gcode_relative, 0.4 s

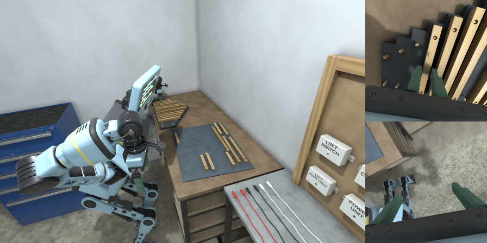R 272 -418 284, 0 0 -100, 0 -100 0, 110. L 217 814 46, 0 0 -100, 22 -97 0, 21. Base. Camera 429 -890 759, -1 87 -50, 100 -4 -8

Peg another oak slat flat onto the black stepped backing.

T2 G91 G1 X-0.7 Y-0.1 Z41.5
